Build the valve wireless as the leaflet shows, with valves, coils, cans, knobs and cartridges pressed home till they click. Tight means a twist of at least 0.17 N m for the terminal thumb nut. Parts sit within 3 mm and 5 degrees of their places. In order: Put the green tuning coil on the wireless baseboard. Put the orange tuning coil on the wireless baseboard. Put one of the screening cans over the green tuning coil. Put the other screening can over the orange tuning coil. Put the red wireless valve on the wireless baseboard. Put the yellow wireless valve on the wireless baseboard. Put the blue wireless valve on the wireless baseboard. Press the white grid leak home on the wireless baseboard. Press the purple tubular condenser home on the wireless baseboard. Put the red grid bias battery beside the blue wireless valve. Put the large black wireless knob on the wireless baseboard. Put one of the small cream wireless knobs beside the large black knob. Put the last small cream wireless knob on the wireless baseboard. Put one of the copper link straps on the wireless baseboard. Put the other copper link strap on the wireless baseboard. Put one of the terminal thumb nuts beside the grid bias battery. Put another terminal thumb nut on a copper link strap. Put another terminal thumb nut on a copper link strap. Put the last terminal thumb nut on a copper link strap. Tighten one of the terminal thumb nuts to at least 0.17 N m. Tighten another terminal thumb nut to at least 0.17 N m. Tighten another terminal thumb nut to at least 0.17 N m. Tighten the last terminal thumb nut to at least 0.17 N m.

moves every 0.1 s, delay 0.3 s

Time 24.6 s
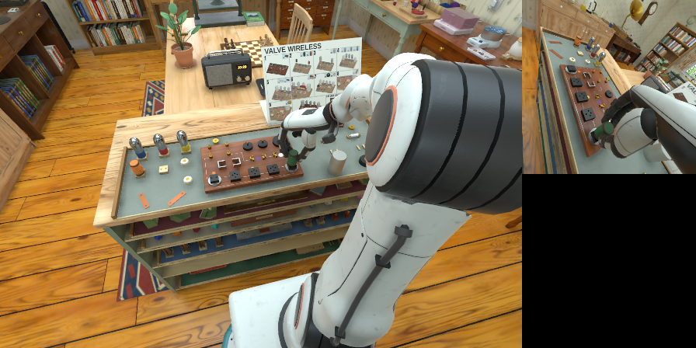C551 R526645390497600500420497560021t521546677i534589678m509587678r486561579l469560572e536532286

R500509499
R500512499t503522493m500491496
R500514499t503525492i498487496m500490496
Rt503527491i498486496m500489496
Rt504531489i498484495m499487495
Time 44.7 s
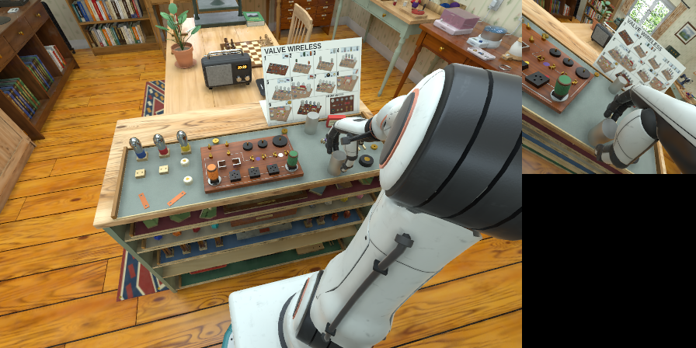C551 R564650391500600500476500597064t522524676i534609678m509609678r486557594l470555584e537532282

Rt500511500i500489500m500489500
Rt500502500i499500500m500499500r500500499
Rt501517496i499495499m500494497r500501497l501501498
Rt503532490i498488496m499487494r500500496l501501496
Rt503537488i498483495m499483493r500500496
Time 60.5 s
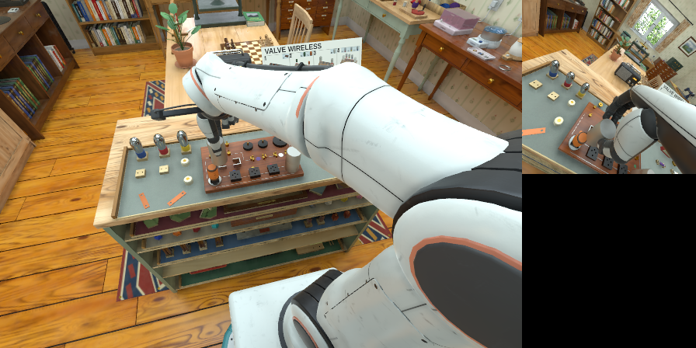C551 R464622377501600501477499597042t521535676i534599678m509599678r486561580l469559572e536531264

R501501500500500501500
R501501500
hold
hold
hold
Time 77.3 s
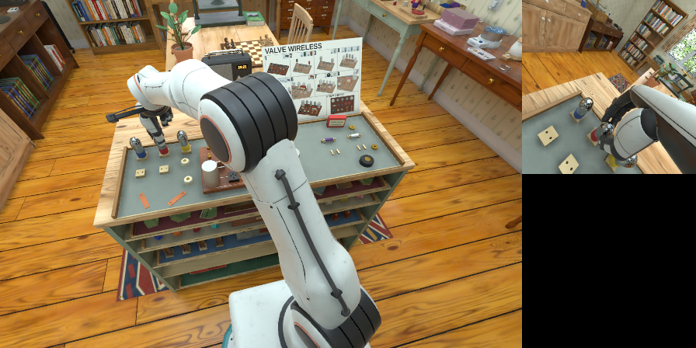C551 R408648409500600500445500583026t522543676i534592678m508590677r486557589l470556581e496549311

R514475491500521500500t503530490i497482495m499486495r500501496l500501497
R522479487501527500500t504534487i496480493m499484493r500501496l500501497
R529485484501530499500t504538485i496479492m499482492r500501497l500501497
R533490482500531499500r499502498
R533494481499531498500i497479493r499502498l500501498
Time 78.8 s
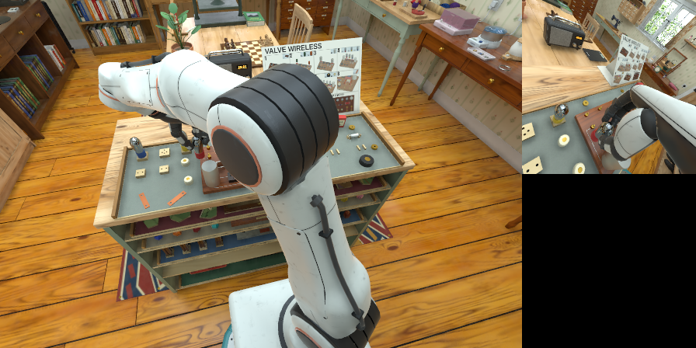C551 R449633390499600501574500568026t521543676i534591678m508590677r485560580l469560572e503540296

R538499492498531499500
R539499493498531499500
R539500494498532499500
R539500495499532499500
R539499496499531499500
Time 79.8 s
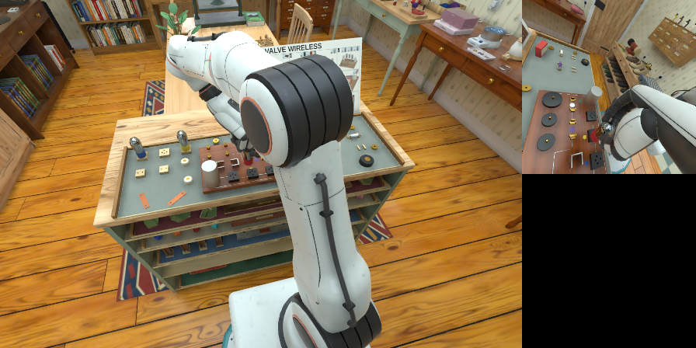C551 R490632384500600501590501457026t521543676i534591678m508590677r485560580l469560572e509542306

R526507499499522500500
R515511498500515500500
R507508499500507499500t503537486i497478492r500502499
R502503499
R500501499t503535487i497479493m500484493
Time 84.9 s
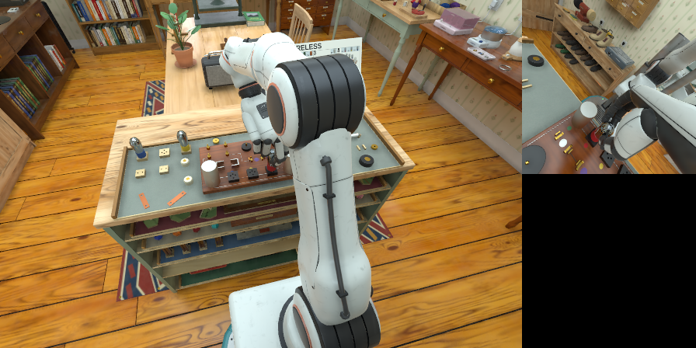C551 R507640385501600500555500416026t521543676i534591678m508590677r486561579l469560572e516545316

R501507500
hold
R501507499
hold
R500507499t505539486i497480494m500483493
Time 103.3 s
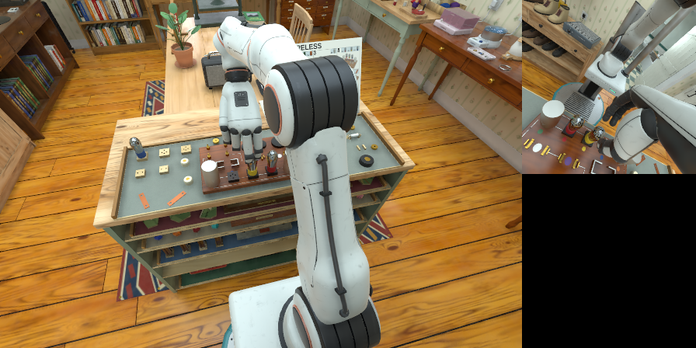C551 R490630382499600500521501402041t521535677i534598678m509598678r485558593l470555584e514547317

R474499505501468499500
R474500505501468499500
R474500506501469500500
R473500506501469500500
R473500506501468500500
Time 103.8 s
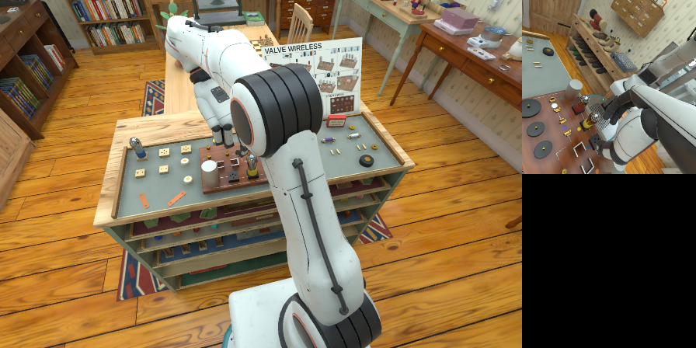C551 R477628384499600500572500431048t521532677i534601678m509601678r486557594l469556585e504549316

R472500506501468500500
R471500507501469500500
R469500507501469501500
R469500507501469501500
R468499507501468501500
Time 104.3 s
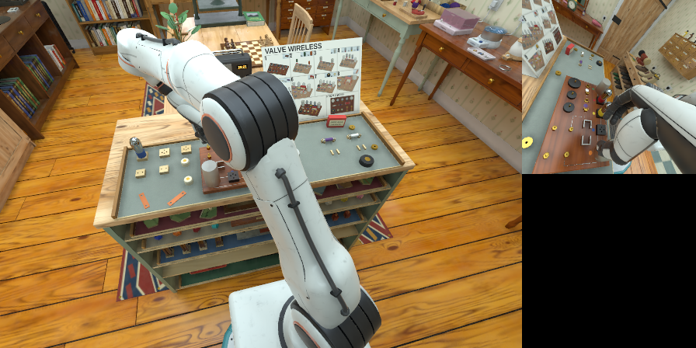C551 R462629388500600499599499485048t521532677i534601678m509601678r486557594l469556585e496550311

R467500507501468501500
R465500507501469502500
R464500508502469502500
R462500509502468502500
R460500509501468502500
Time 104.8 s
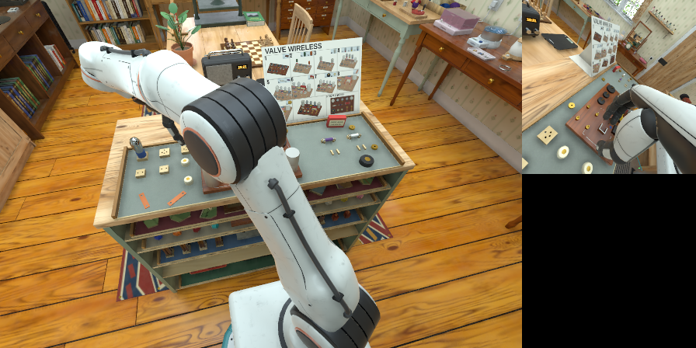C551 R444630392502600499590499544048t521532677i534601678m509601678r486557594l469556585e492549306

R459499509501469502500
R457500510501469502500
R455500510501469503500
R453500511501469503500
R452500512501469503500
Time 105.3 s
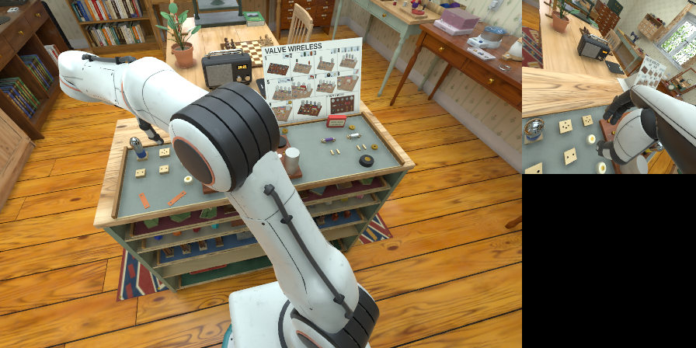C551 R422630397502600499549500587048t521532677i534601678m509601678r486557594l469556585e490549303

R452502512501471503500
R463506510501477503500
R476509507501484503500
R489507504501491503500
R497504501
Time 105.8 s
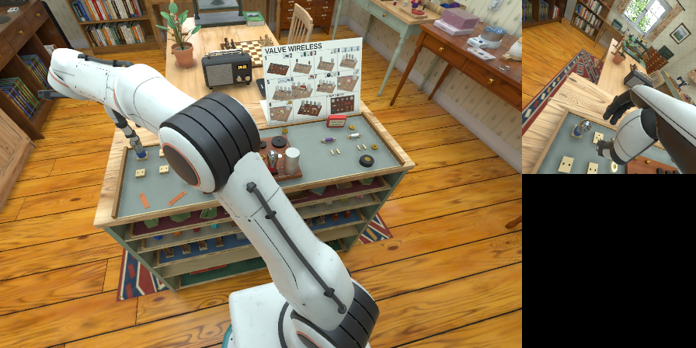C551 R396632403503600499492501600048t521532677i534601678m509601678r486557594l469556585e484555308

hold
R502500499
hold
hold
R501499500
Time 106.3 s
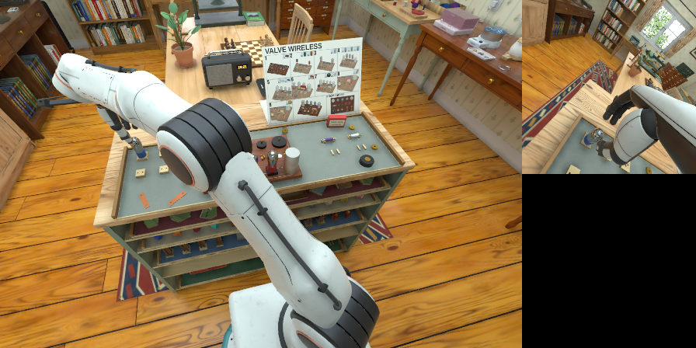C551 R388636405501600500476500597048t521532677i534601678m509601678r486557594l469556585e482558310

hold
hold
R501503499
R501510498
R500518498
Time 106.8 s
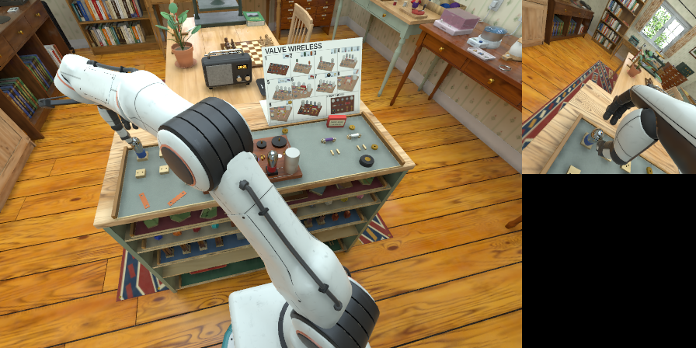C551 R389636405500600500477500597048t521532677i534601678m509601678r486557594l469556585e483558310

R500522499
R501521499
R502516499t500503500i500499500m500498500
R502507499t500509500i500494500m500493500
Rt500513500i500489500m500488500
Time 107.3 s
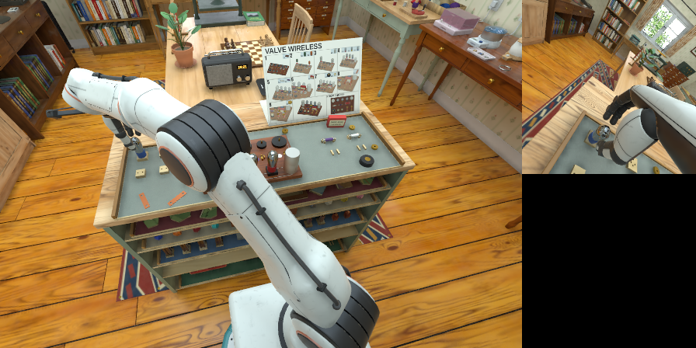C551 R388645404500600500477500597048t521532677i534601678m509601678r486557594l469556585e482559310

Rt500512500i500489500m500488500
Rt500499500i500490500m500499500
Rt501511496i499498499m500496497r500500498l501500499
Rt503528490i498493496m499490494r500500496l501500496
Rt504535488i497490496m499486494r500500496
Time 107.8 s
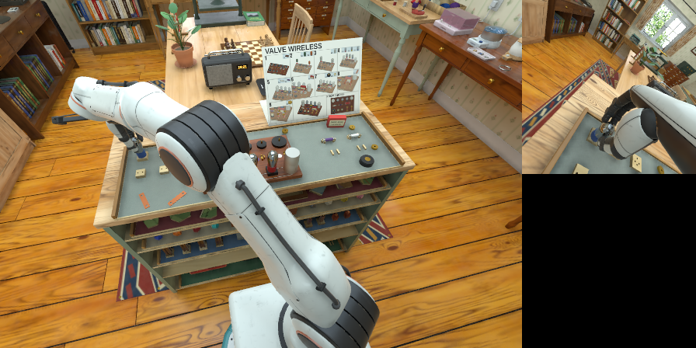C551 R388648404500600500477500597030t521540678i534592678m509591679r486557594l469556585e481559311

Rt502526491i498489496m499487495r500500496l501501496
R501491500t502525492i498487496m500486495r500500496l501501496
R502482500500502501500t501526492i498486496r500501496
R513477502500509501500t502528491i498485496m500485495r500501496l500501497
R527478504500517500500t502529490r500501496l500501497
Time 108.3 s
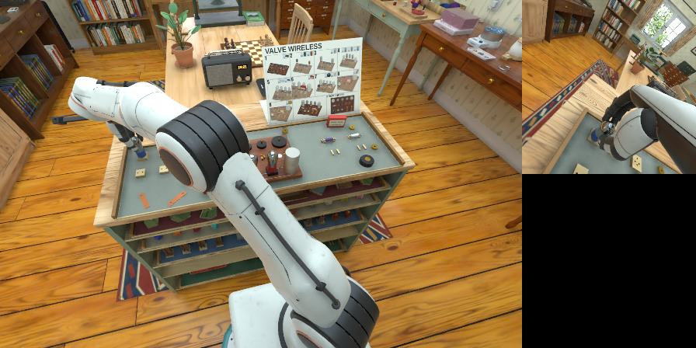C551 R389648404500600500477500597027t522544676i533593677m508592677r486557589l470556580e481559311

R540482507499525500500t502533488i498483495m499483493r500501496l500501497
R548488509499530499500t503537486i497481494m499481492r500501496l500501497
R551493508500531499500l500501497
R550494505500532499500r500502498l500501498
R548494502499532498500
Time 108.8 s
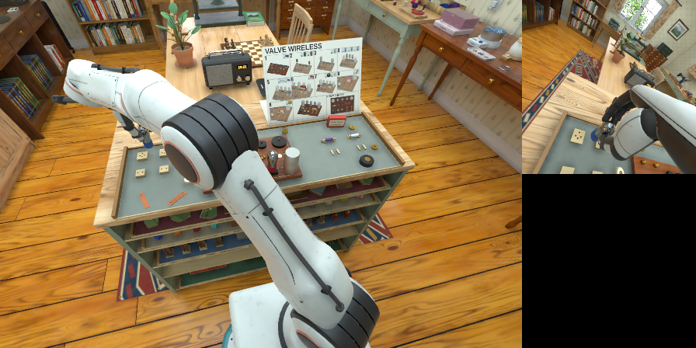C551 R401638407499600500506500600027t522544676i534593678m509592678r486558583l469558575e484556309

R546495499499532498500
R544496496499532498500t502536486r499502499
R542496493499532498500
R539496490499532498500
R537496487499531498500
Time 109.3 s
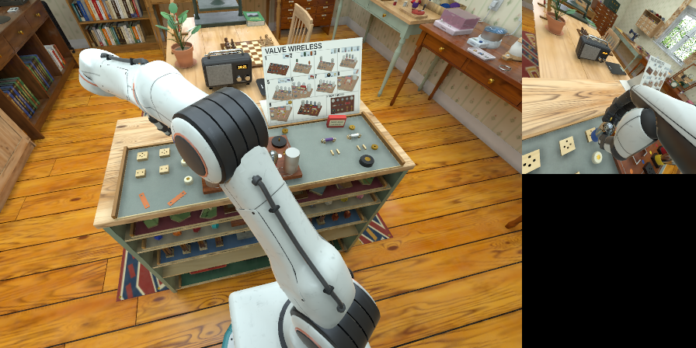C551 R427635409498600501562500579027t522544676i533593678m508592677r486560580l469559572e488554310

R535496484499532499500
R532497483498532499500
R530497482498532499500
R528498480498532499500
R527497479498532499500
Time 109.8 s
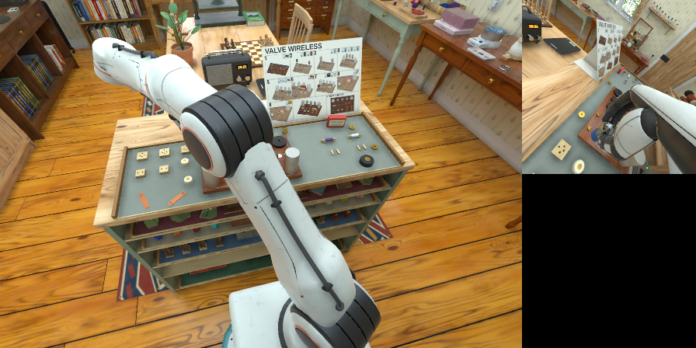C551 R446632403499600502596501530027t522544676i533593678m508592677r486561580l469559572e489555314

R524497479498532499500
R523498480498532499500
R522499479498531499500
R522499479498531500500
R521500479498532500500
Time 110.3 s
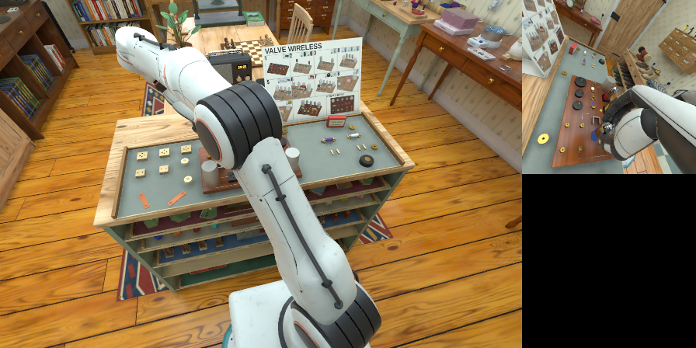C551 R460631393499600502595501470027t522544676i533593678m508592677r486561580l469559572e493556317

R520502479498533500500
R519504479499532500500
R517507482499531500500
R514510485498529500500
R509511490498523501500
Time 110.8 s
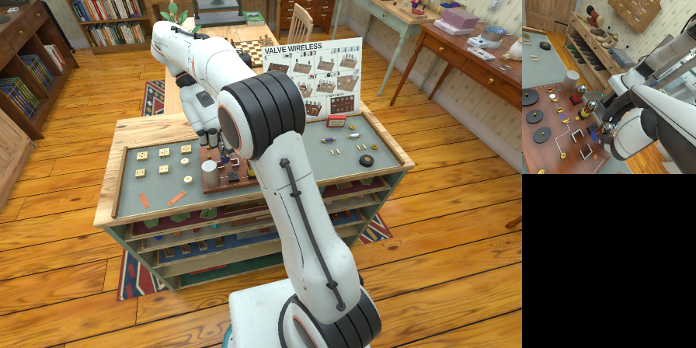C551 R470631383500600501561501421027t522544676i533593678m508592677r486561580l469559572e500553319

R505510494499515501500
R502507497500508501500
R502504499
R501501499t501536486i498481494
R501500499
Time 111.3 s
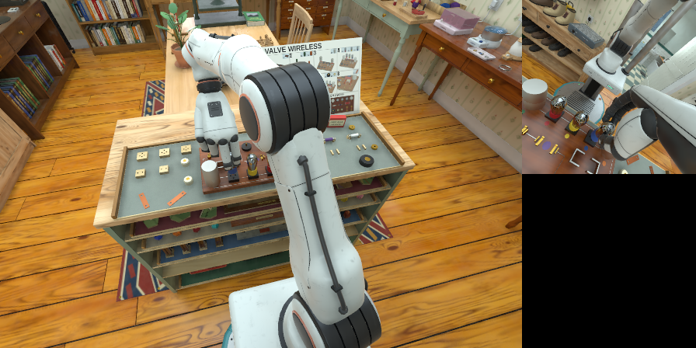C551 R475636378501600500525500403027t522544676i533593678m508592677r486561580l469559572e508549318

R501500499
hold
R501500499
hold
hold
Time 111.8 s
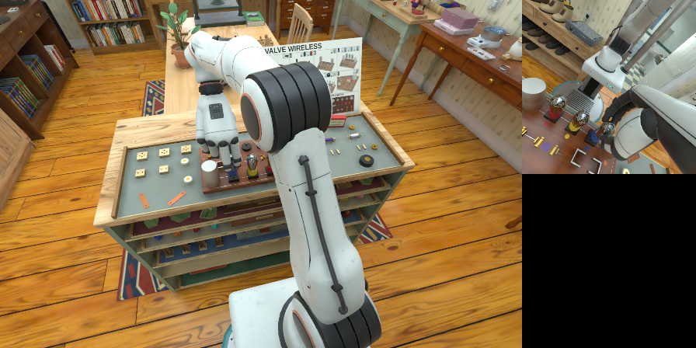C551 R475638377500600500523500403027t520544676i534592677m508592678r486561580l469559572e508549318

R501500501497500500500
R502501503495499500500
R502502503
R501502500
R501503498
R501503499
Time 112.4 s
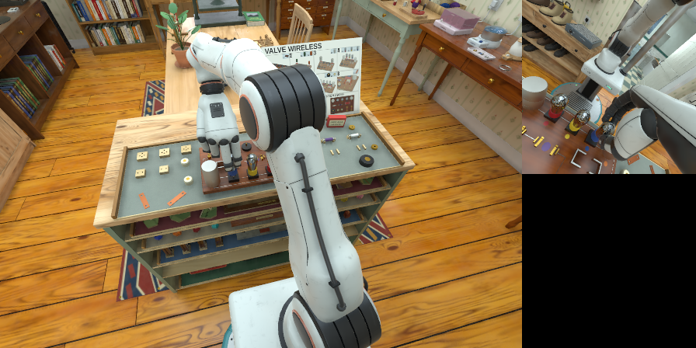C551 R475638378500600495523496403027t520544676i534592677m508592678r486561580l469559572e507551321

R501503500
R501503500
R501502499
hold
hold
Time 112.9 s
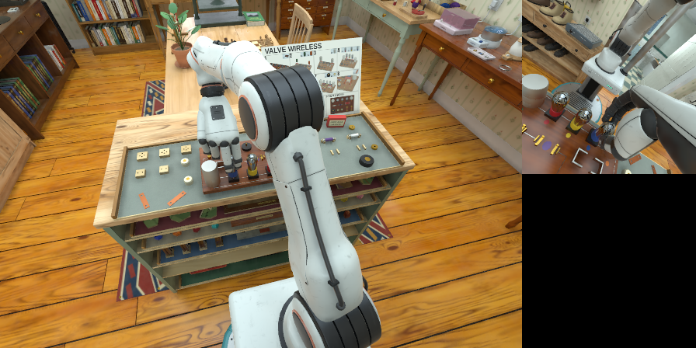C551 R475640378500600495523495403027t520544676i534592677m508592678r486561580l469559572e507552322

hold
R501503499
R501505499
R501506499
R501506499
R501507499t504536487
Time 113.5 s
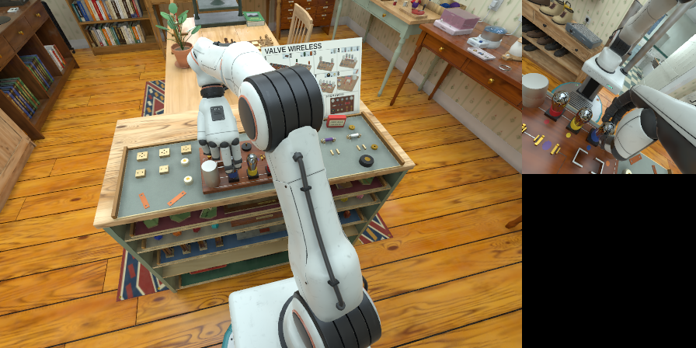C551 R475641378500600495523496403026t520544676i534592677m508592677r486561580l469559572e507552322

hold
R502507499
hold
R502507499t505537486i497483495
R501508499
hold
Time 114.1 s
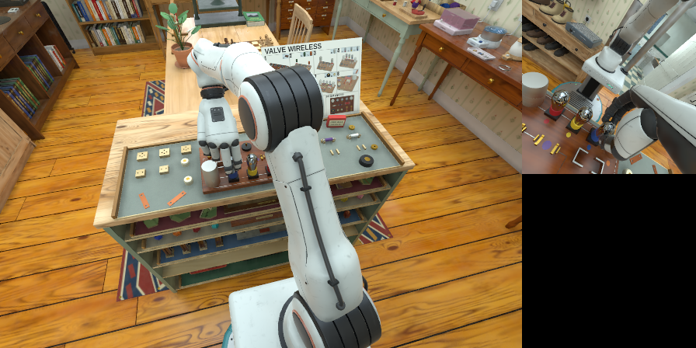C551 R475642378500600496523496403026t520544676i534592677m508592677r486561580l469559572e507552322

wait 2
R502502499
R502500499
R501499499
R501497499
hold
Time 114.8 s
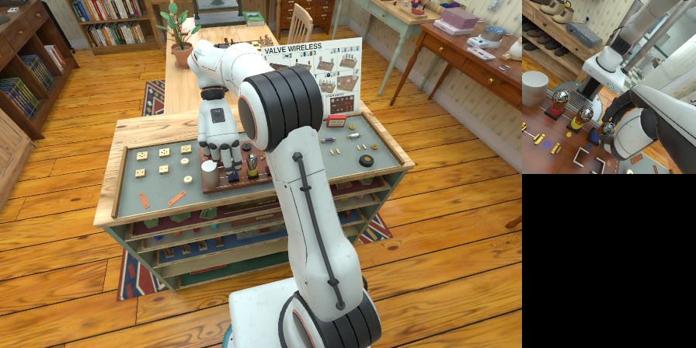C551 R475642378500600496523496403027t521544676i534592678m508592677r486561580l469559572e507552322

hold
Rt503528490i498486496m500486494
Rt501510498i499495499m500495499
Rt500499500i500501500m500501500
Rt500499500i500501500m500501500
Rt500499500i500502500m500502500
Rt500499500i500502500m500502500
Ri500502500
Rt500499499
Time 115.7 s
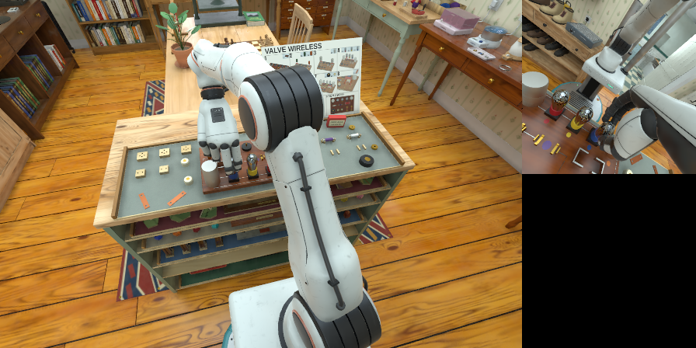C551 R475642378500600496523496403031t521541676i534594678m508594678r486561580l469559572e507552322

R501498499i500499500
R501491499t500498500r500499502l500499502
R501484499t500498501r501497505l500498505
R501480499t500498501r501497509l501496506
R501482500r500500506l501498507
R501489500r499500505
Ri500501500l500501504
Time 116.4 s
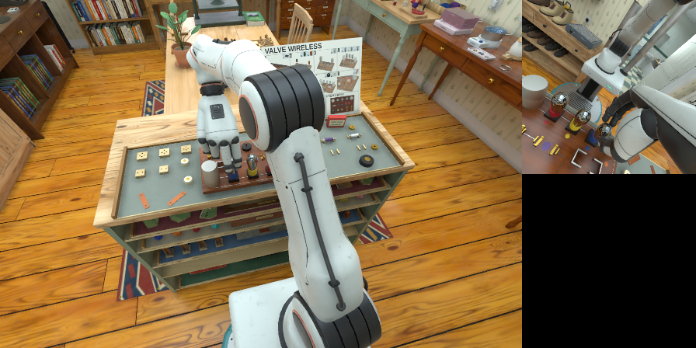C551 R475638378500600496523496403035t521538676i534595678m508595678r486560582l468558574e507551321

R501500499r500500503l501500502
Rr500500503l501500502
Rl501500502
Rr500499502l500499502
Rt500498501i499502501m500499499r500499501
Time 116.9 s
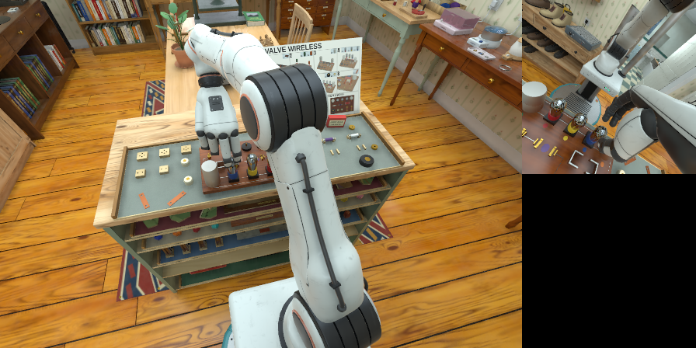C551 R475633378500600496524496403036t521538677i534596678m508595678r486559590l469556582e508551320

Rt500487502i498515503m499488492
Rt500469503i496534503m499473468l501500500
Rt500457499i492538499m500472448
Rt501464497i491531496m499485446
Rt501477496i492521495m501493468
Ri496510497m501496487
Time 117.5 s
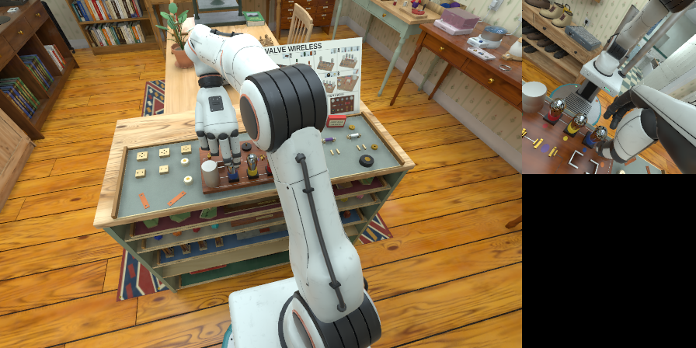C551 R475633378500600496523496403052t521523679i532614682m509580665r486558593l469555585e508551321

Rm501498492
hold
R502497499500498500500t500505501i499495501
R504492500500493500500t499511502i499489502
R509489503500485500500t500514501i500489501
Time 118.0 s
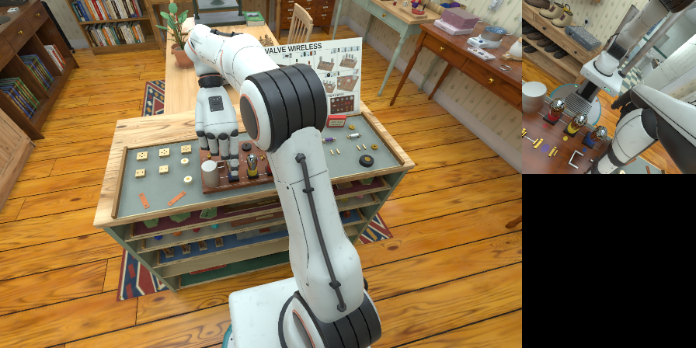C551 R475633378500600496523496403098t522484675i522648676m508561609r486558593l470555585e508551321

R517489507501478500500t500512500i500489500
R524493510501473500500t500510500i500489500
R528497512500471499500t500511500i500488500
R530500513501470499500t500512500i500488500
R531502514501470499500t500510500i500489500
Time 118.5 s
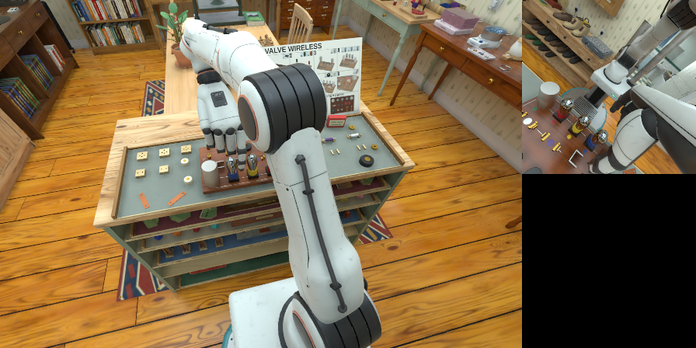C551 R479630380500600496544496410077t522499677i522634678m509562606r486558593l470555585e507550319

R533502514501470499500t500510500i500488500
R533502514502470498500t500509500i500488500
R534501514502469499500t500509500i500488500
R535502515502469499500t500509500i500490500
R537502516502470499500t500510500i500495500
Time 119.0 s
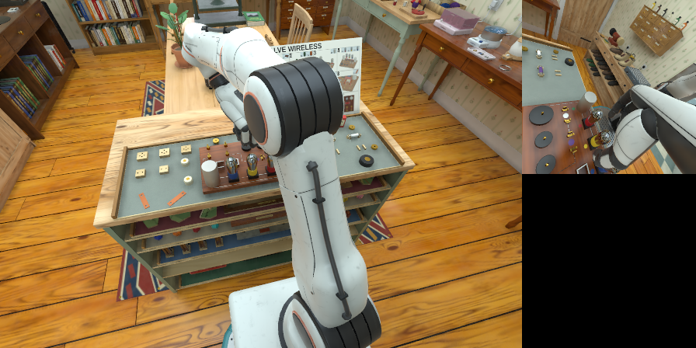C551 R495630388501600497585498447051t521516677i521615678m509562606r486558593l470555585e510545312

R537502516502470499500t500502499i500496499
R538502516503470499500t501514497i502483496m500500497r500500498l500501497
R539502516503470499500t500503500i500499500m500501500r500499501l500501500
R541503517502470500500t500509499i500495499m500500499r500500499l500500499
R542503518502470500500t501518497i501486497m500500496r500500496l501500497
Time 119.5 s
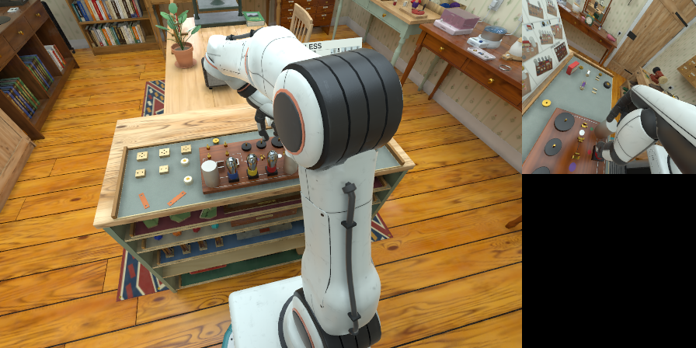C551 R514632397502600499600498503031t522529677i522601678m509561605r486558593l470555585e519537300

R544503519503470500500t500498501i499504501m500500501r500500501l500500501
R546503520503470500500
R544503519503472500500r500500503
R540502517503475500500
R537502515503478500500
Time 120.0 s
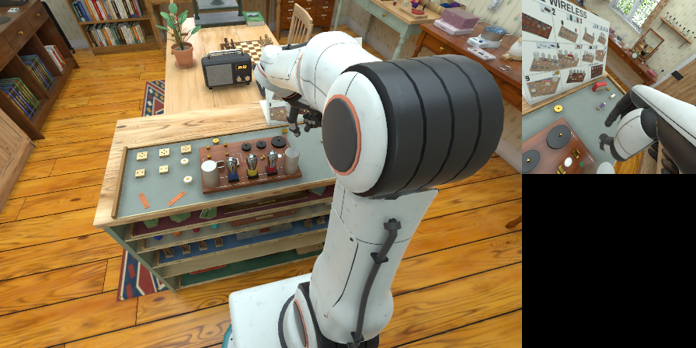C551 R533634407501600501585499553006t522546674i523586675m509562601r486557590l470556582e528533288

R533501514504482500500
R528500512503486500500
R525501511502487500500
R525501511502487500500
R525502510502488500500
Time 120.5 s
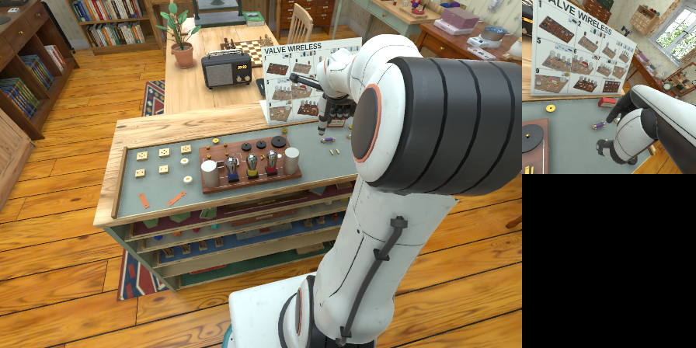C551 R556636418498600503548498588026t522533677i522599678m509562605r486557594l469556585e534533289

R526502510502488500500
R526503511502488500500
R525503511502488500500
R527507512502487500500
R530511514502485501500
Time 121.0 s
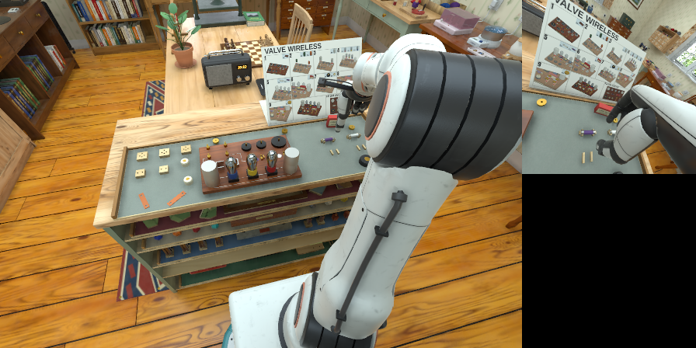C551 R569638424498600503524497597026t522533677i522599678m509562605r486557594l469556585e540535296

R531515514501484501500
R529522513501484501500
R523528510502485501500
R514528506502488501500
R506522502501491500500
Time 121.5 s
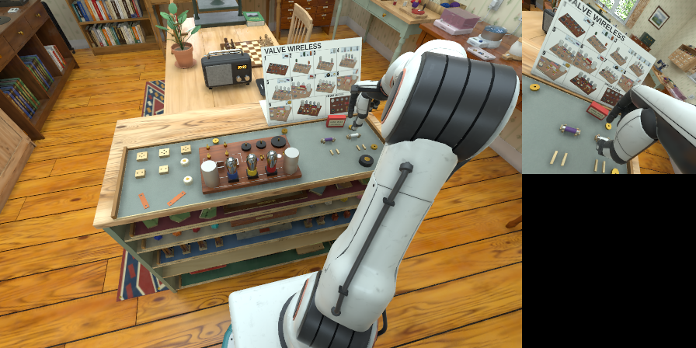C551 R584643432497600504496496600026t522533677i522599678m509562605r486557594l469556585e551543309

R502513500
R500505499
R500501498
hold
R499499499
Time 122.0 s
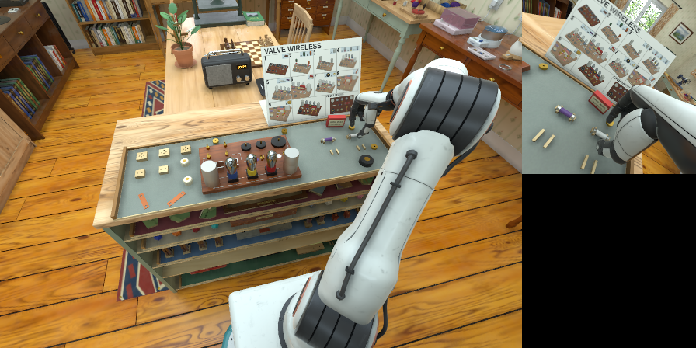C551 R591656435495600504476495597026t522533677i522599678m509562605r486557594l469556585e560552319

hold
R499499499
hold
hold
hold
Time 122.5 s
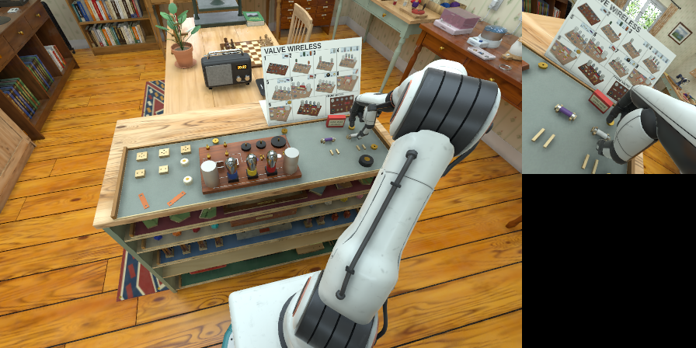C551 R591656435495600504477495597026t522533677i522599678m509562605r486557594l469556585e560552319

R499499499
R498499499
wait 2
R500499499500499500500t500502500
R499504498500496500500i500499500
R498509498501494500500t500501500
R498512498501496500500
R499511498500498500500
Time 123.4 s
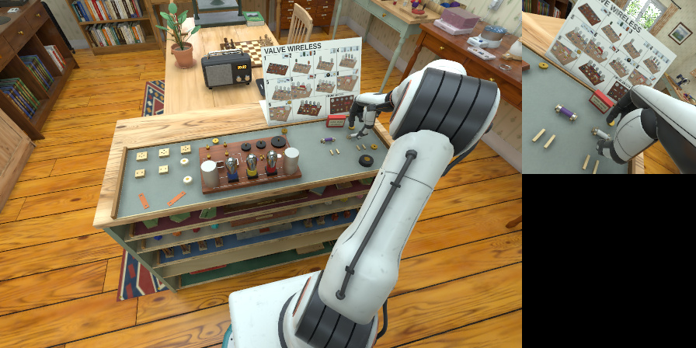C551 R590656435495600504476495597026t522534677i522599678m509562605r486557594l469556585e560552319

R499507498
hold
hold
Rt500503500i500498500
R500499499t500505500i500495500
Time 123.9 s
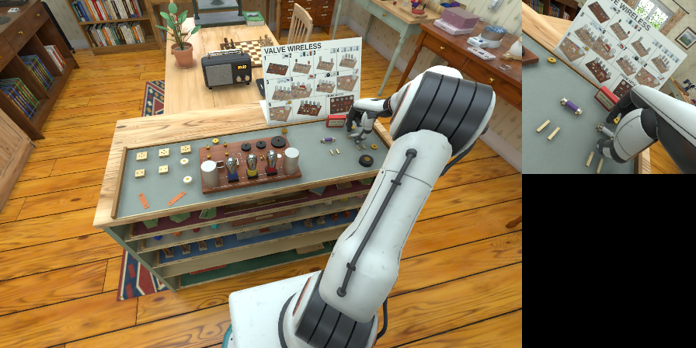C551 R590662435495600504470495595024t522535677i522599678m509562605r486557594l469556585e562554321

Rt500505500
Rt499505500i499495500
Rt500505500i500495500
Rt500505500i500495500
Rt500505500i501494500
Rt499505500i500495500
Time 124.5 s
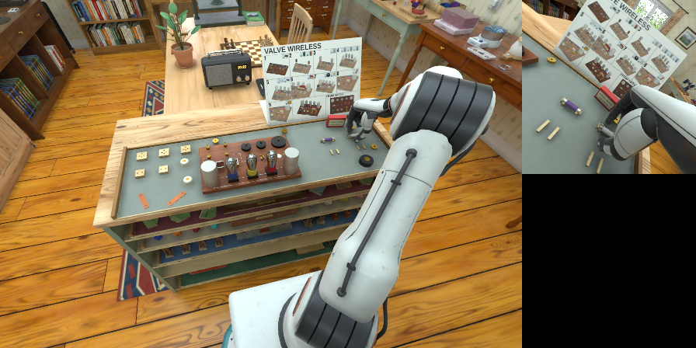C551 R590662435495600504470495595016t522540677i522594678m509562605r486557594l469556585e562554321

Rt499505500i500494500
Rt500505500i500494500
Rt500505500i500494500
Rt500505500i500499500
Rt500505500
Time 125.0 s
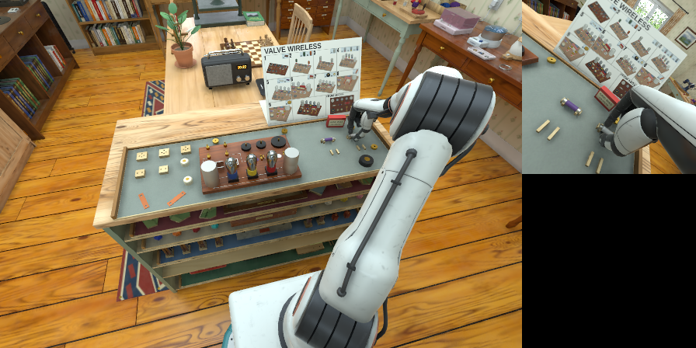C551 R590662435495600504470495595004t521548677i522586678m509562605r486557594l469556585e562554321

Rt500503498i501493498
Rt501510496i502485496m500500497r500500497l501500497
Rt502517494i504478493m500499495r500500496l501501496
R499497499t502519494i504477492r500500496
R499490498m500500495r500500496l501501496
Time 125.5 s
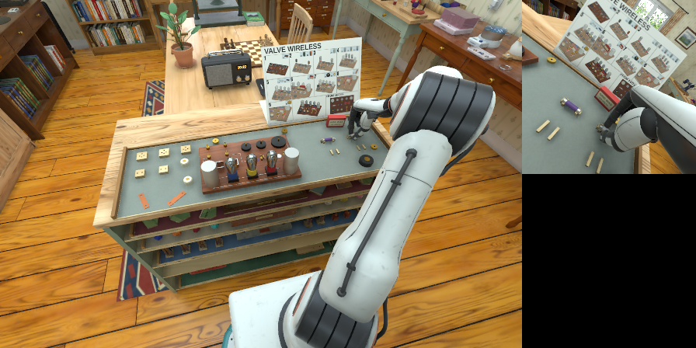C551 R590662435495600504470495595000t521554677i522583679m509562605r486557594l469556585e562554321

R496482497t502519493m500500495r500500496
R483477493498501499500r500501496l501501497
R468478489497501498500i503480492m500500496r500501496l500501497
R456483485497501497500m500500496r500501496l500501497
R451489482496501497500
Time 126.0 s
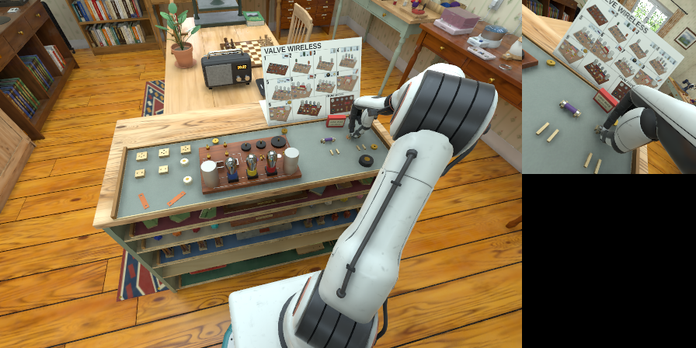C551 R589658435495600504470494595000t521554676i523580679m509562598r486557587l470557579e561553320

R448492481496501497500m500500496r499501497l500501497
R448492481496501497500
R448492481496500497500m500501497r499502498l500501498
R448492482496500497500
R448493482496501497500t503520493m500502498r500502498
